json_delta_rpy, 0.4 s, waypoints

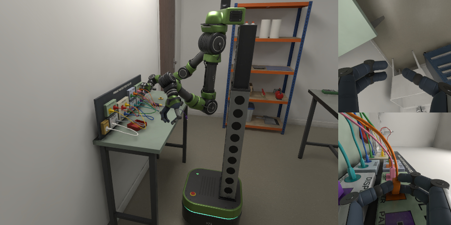R 666 -140 1025, 9 99 13, -13 -11 99, 5, tips 0 -9 127, 12 14 131, -12 12 131. L 246 519 1053, 10 28 -95, -85 52 6, 26, tips 0 22 129, 12 -21 131, -12 -21 130. Base. Camera -27 1544 1544, 24 -90 -37, -97 -26 0

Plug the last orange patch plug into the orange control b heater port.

{"right": {"position": {"x": 0.1, "y": -2.5, "z": -1.9}, "rotation": {"roll": -0.3, "pitch": 0.2, "yaw": -0.8}, "grip": 0.00, "thumb": {"thumb_x": 0.0, "thumb_y": 18.8, "thumb_z": -15.9}, "index": {"index_x": 0.0, "index_y": -21.1, "index_z": -12.7}, "middle": {"middle_x": 0.0, "middle_y": -19.5, "middle_z": -12.6}}, "left": {"position": {"x": 5.8, "y": -0.4, "z": -1.1}, "rotation": {"roll": 0.0, "pitch": 0.2, "yaw": 0.0}, "thumb": {"thumb_x": 0.0, "thumb_y": -0.6, "thumb_z": -0.5}, "index": {"index_x": 0.0, "index_y": 0.2, "index_z": 0.0}, "middle": {"middle_x": 0.0, "middle_y": 0.1, "middle_z": 0.1}}, "base": {"forward": 1.2, "left": -0.1, "turn_left": 0.0}}
